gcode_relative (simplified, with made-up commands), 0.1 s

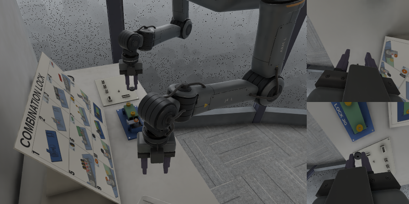R 283 -130 96, 0 0 -100, 96 -27 0, 23. L 347 300 90, 0 0 -100, 95 -32 0, 49. Base. Camera 495 633 595, -31 -74 -60, -93 37 2

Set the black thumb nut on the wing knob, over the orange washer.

T1 G91 G1 X2.8 Y13.7 Z-0.7 A-0.1 B0.0 C9.8 S17.3
